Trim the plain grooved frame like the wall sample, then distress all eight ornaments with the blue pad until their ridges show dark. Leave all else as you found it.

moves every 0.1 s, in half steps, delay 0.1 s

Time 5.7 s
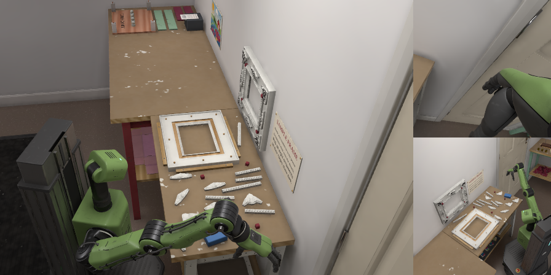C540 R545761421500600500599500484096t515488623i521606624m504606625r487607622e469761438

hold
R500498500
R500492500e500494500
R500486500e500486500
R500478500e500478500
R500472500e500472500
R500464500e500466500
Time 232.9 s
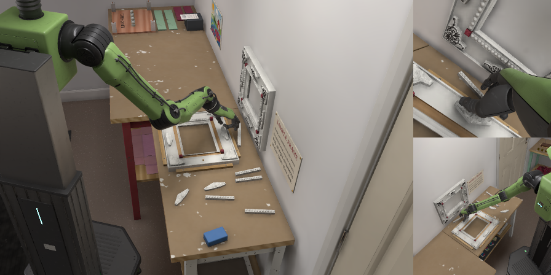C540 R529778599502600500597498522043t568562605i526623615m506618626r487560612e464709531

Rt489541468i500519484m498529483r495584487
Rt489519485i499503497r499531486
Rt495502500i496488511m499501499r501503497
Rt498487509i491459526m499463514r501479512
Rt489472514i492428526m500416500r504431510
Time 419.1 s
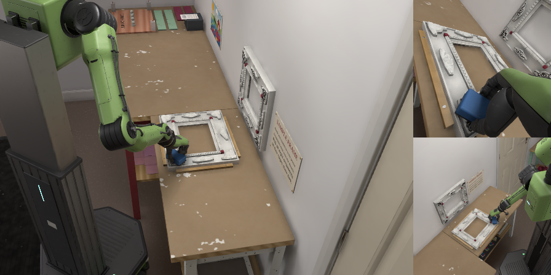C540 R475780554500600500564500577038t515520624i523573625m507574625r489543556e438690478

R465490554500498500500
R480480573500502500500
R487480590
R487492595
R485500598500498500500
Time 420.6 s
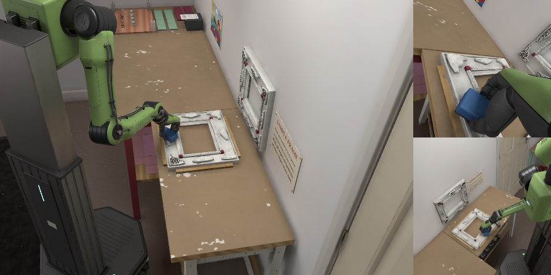C540 R468780585500600500563500578038t516520624i523573625m507573625r489543556e425708502

R495506522500498500500
R491506552500494500500
R491506552500494500500
R500506513500498500500
R508506468500504500500
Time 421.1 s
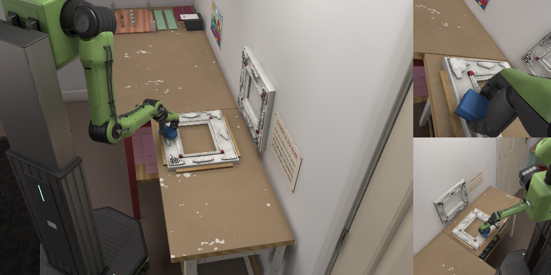C540 R467780593500600500560500580038t515520624i523573625m507574625r489543556e423711508

R511506440500506500500
R511506440499506502500t503546480i498475493
R504506479
R496506525500498500500
R491506552500494500500
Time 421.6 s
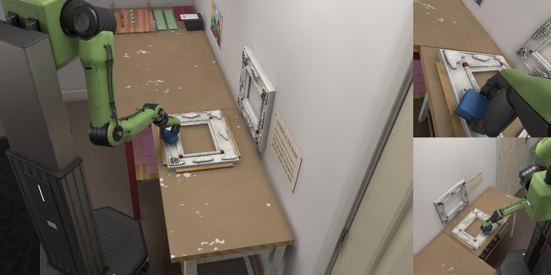C540 R468780586500600500562500578038t514520624i524572625m507574625r489543556e424709503

R489502560500492500500
R491490565500492500500t508547479i498477493m498475490
R492478572500492500500
R491480583500490500500
R486492587500486500500
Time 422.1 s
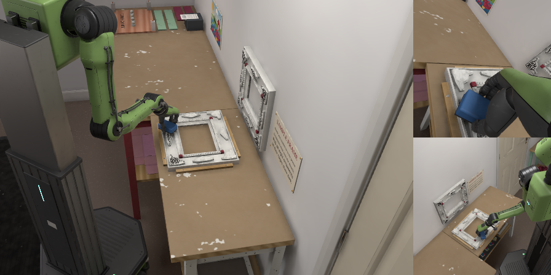C540 R465777604500600500556500583038t514520624i525572625m507574625r489543556e422714519

R487500590500486500500
R488502584500486500500
R492500554
R496500521
hold
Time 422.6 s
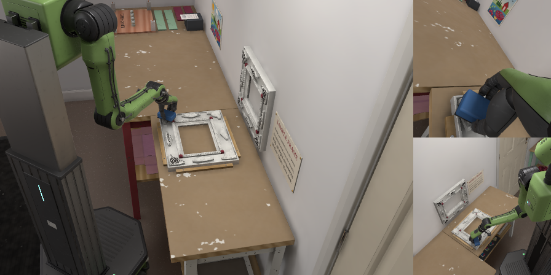C540 R463778620500600500549500587038t514520624i526572625m507574625r489543556e421715534

Rt508547479i496477493
hold
R499500502
hold
hold
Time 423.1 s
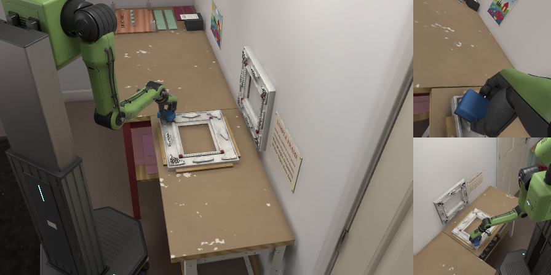C540 R463778620500600500549500587038t516520624i524573625m506573625r489543556e421715534

R500502500
hold
hold
hold
R499506511500498500500
R501514521500496500500
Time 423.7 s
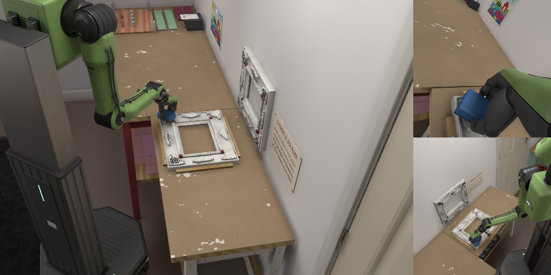C540 R463778621500600500549500587038t516520624i524573625m506573625r489543556e421715535

R511514535
R521508538500500500500
R506504510
R482502473
R467502451500498500500
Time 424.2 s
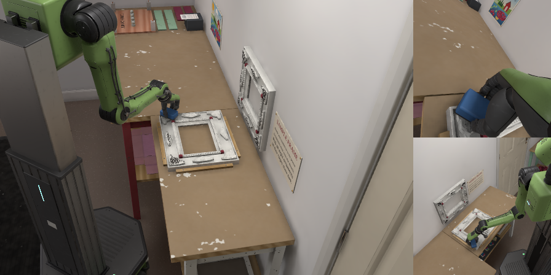C540 R465780626500600500548500588038t516520624i524573625m506573625r489543556e422715539

R468502452
R491502486
R517502524
R532502548500502500500t505547479i497475492m499477491
R529502544
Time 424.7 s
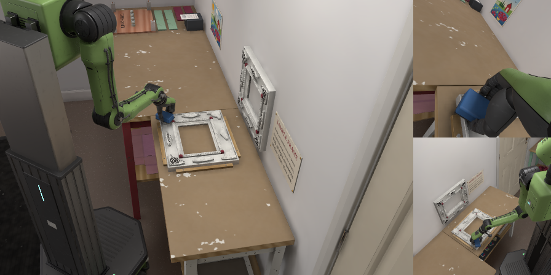C540 R464780624500600500547500588038t516520624i524573625m506573625r489543556e422715538

R506502510
R482502473
R469502450500498500500
R470502453
R491502486
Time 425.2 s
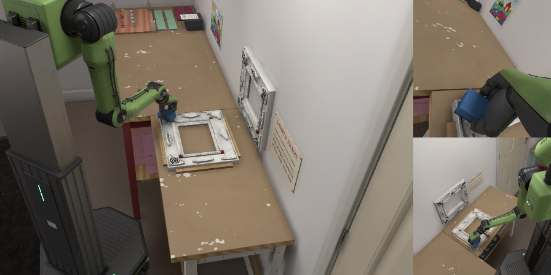C540 R461780621500600500547500588038t516520624i524573625m506573625r489543556e420715534

R517502524
R532502548500502500500
R538500549500504500500
R558488532500510500500
R583478518500518500500
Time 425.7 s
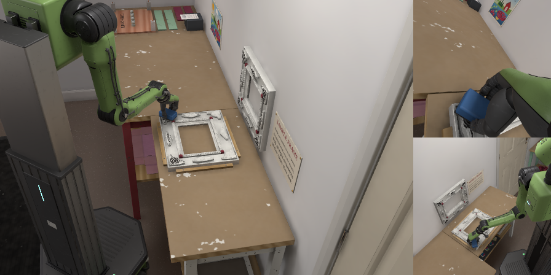C540 R469779628500600500550500587038t516520624i524573625m506573625r489543556e426715542

R602480512501524498500
R603494510501524498500
R578510506500518500500
R549518505500510500500
R542516506500508500500t504547479
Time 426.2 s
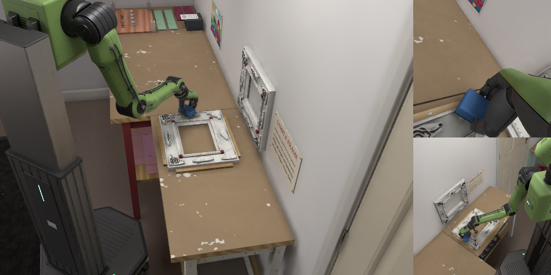C540 R489779631499600500563500578038t516520624i524573625m506573625r489543556e440712549

R545508505501508498500
R513502500501502498500
R472502492500494500500
R446502488500488500500
R446502488500490500500
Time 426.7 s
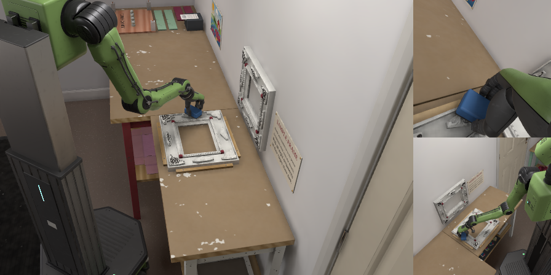C540 R491780631500600500564500577038t514520624i524573625m506573625r489543556e440712549

R484502496500498500500
R527502505500506500500
R554502512498510499500
R551502510500510500500
R514502503500502500500
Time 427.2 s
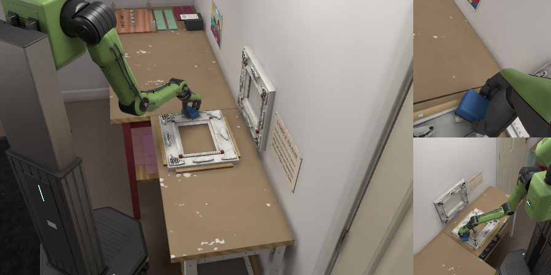C540 R493780631500600500565500576038t514520624i524573625m506573625r489543556e443711552

R471502492500494500500
R444502487500490500500
R447502486500490500500
R486502497500496500500
R528502507500506500500
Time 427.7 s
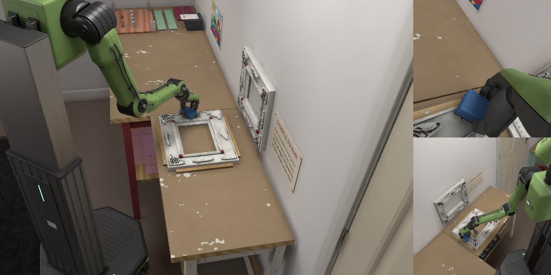C540 R486780630500600500562500579038t514520624i524573625m506573625r489543556e438713548

R554502512500510500500
R562500511500512500500
R571488510500516500500
R583478509500518500500
R594480510500520500500
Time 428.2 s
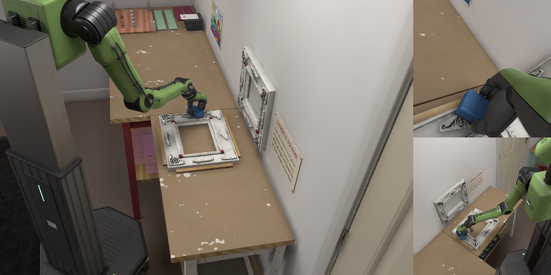C540 R500779632500600500570500572038t514520624i524573625m506573625r489543556e449708555

R590492508500518500500
R561498504500512500500
R524500501
hold
R501496498501500498500
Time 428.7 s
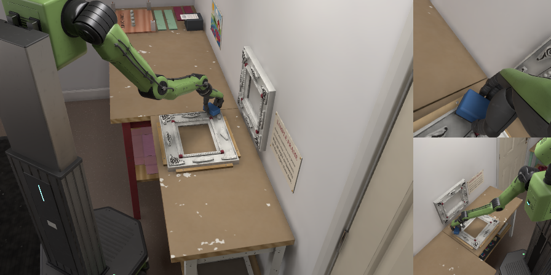C540 R515778634500600500577500564038t514520624i524573625m506573625r489543556e457702562

R503498499
R513510500
R525518499500504500500
R538514488500508500500
R538508479500510500500
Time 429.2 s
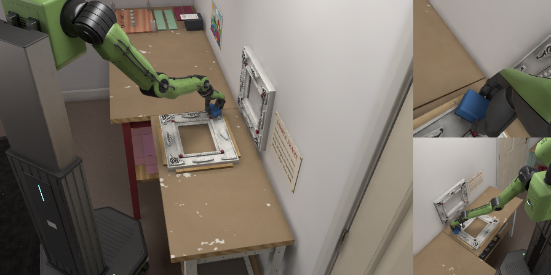C540 R519780633500600500578500563038t514520624i524573625m506573625r489543556e460699566

R508502493500502500500t507547479m499476491
R474500516500492500500
R453502530500486500500
R456502529500486500500
R487502507500496500500
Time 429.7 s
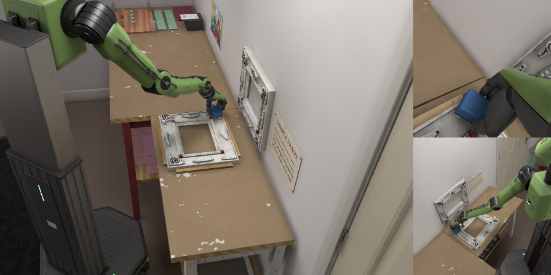C540 R515780636500600500575500566038t515520624i524573625m505573625r489543556e457700566

R525502482500508500500
R548502468500514500500
R544502471500514500500
R511502492500504500500
R474502516500492500500
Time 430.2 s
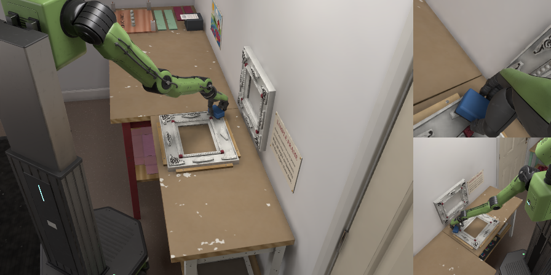C540 R522780631500600500580500560038t516520624i524573625m505573625r489543556e461698566

R453502530500486500500
R456502529500486500500
R487502507500496500500
R524502483500508500500
R545502469500514500500
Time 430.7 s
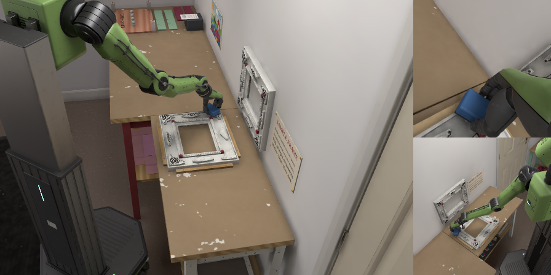C540 R516780635501600500576499565038t516520624i524573625m505573625r489543556e458700566

R548498464500516500500
R533486454500516500500
R516474438500516500500
R506478418501518498500
R504490401501522498500t504547479m500477491
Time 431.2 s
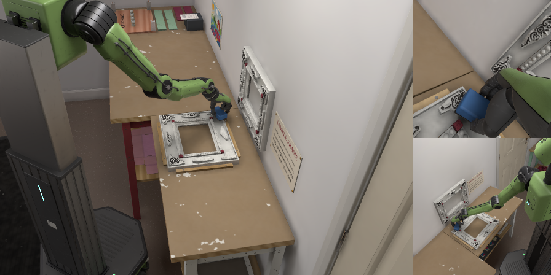C540 R524777623500600500584500554038t516520624i524573625m505573625r489543556e460703553

R506502393500524500500
R507504400500522500500
R504514426500514500500
R502520452500508500500
R505518460500508500500
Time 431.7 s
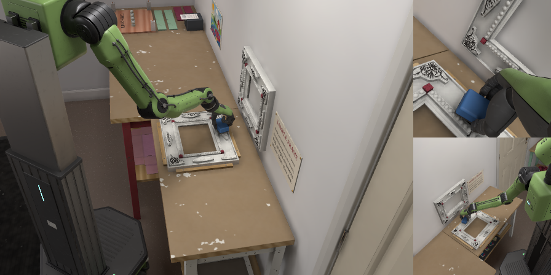C540 R525778600500600501592499539038t515520624i524573625m506573625r489543556e459706535

R508510459498510499500
R503502490498502499500
R494502529500492500500
R489502555500486500500
R489500553500488500500
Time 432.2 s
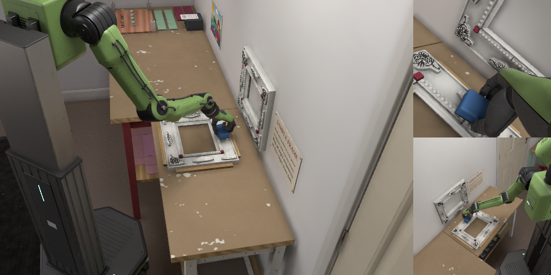C540 R525780600500600501592499540038t514520624i524573625m506573625r489543556e459706536

R497500514500496500500
R507502470500506500500
R511502443500512500500
R509502448500514500500
R503502486500504500500
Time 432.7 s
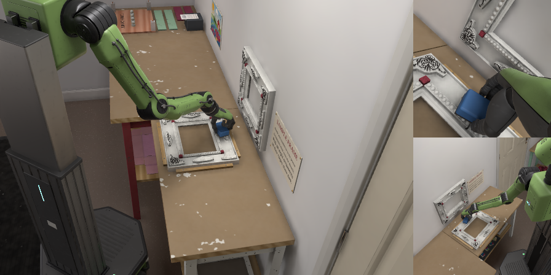C540 R526780596501600501593499537038t515520624i524573625m506573625r489543556e459706532

R493502530500494500500
R489500555500488500500
R490500554500488500500
R497502514498496499500
R504502471500506500500
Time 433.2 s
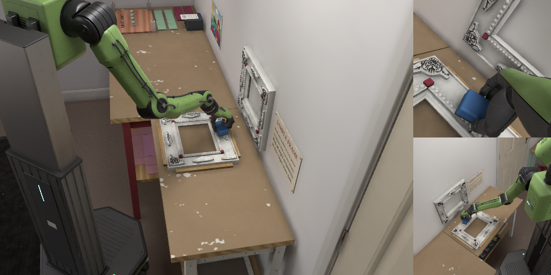C540 R525780603500600501591499542038t514520624i524573625m506573626r489543556e459706538

R510502442500512500500
R512500438500516500500
R514488433500522500500
R515476427500528500500
R517478419500530500500
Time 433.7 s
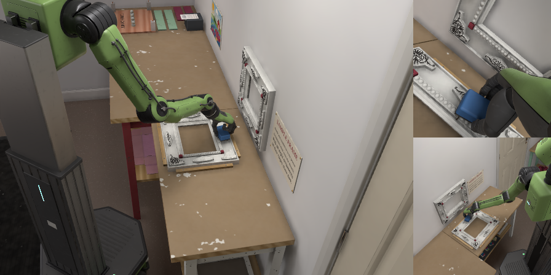C540 R527779589500600500596500529038t514520624i524573625m506573626r489543556e460705525

R516492412500530500500
R517502410500530500500
R517504419500530500500
R510502449498520499500
hold
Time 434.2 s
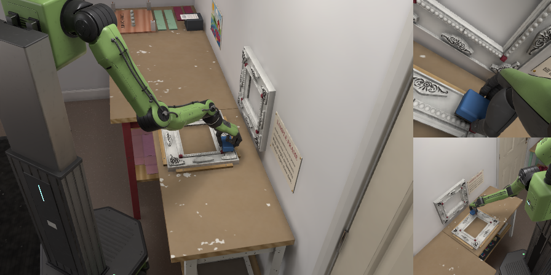C540 R532778567500600500600500502038t514520624i524573625m506573626r489543556e463700513

hold
R499498502500500500500
hold
hold
hold
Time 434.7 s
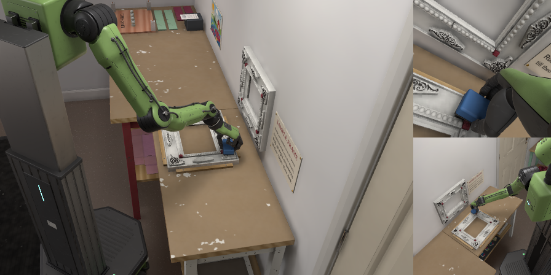C540 R532777567500600500600500502038t514520624i524573625m506573626r489543556e463700513

hold
R503510490
R503518477
R491518461
R480508460
R493504487
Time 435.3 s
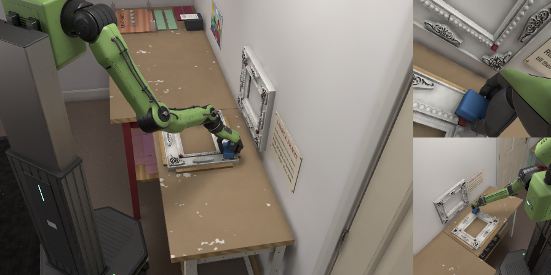C540 R530780561500600500600500502038t514520624i524573625m506573626r489543556e462699509

R515504523t507547479i497474491
R530504547499498502500
R530504547
R509504514
R484504474500500500500
